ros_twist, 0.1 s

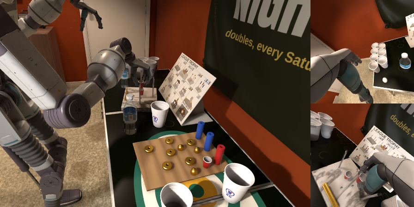R 560 162 141, 1 0 -100, 98 20 1, 22, tips 21 38 153, 34 80 154, 9 80 154. L 314 581 374, 2 2 -100, -87 -50 -3, 119, tips 21 14 152, 30 -130 154, 6 -130 154. Base. Camera 333 -846 624, 26 81 -52, 96 -28 5

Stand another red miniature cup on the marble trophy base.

right_twist: {linear: {x: -0.004, y: 0.002, z: -0.142}, angular: {x: 0.00, y: 0.00, z: 0.00}}
right_gripper: {position: 0.007}
right_thumb: {thumb_x: 0.000, thumb_y: 0.000, thumb_z: 0.000}
right_index: {index_x: 0.000, index_y: 0.000, index_z: 0.000}
right_middle: {middle_x: 0.000, middle_y: 0.000, middle_z: 0.000}
left_twist: {linear: {x: 0.000, y: 0.000, z: 0.000}, angular: {x: 0.00, y: 0.00, z: 0.00}}
left_gripper: {position: 0.119}
left_thumb: {thumb_x: 0.000, thumb_y: 0.000, thumb_z: 0.000}
left_index: {index_x: 0.000, index_y: 0.000, index_z: 0.000}
left_middle: {middle_x: 0.000, middle_y: 0.000, middle_z: 0.000}
cmd_vel: {linear: {x: 0.000, y: 0.000}, angular: {z: 0.00}}
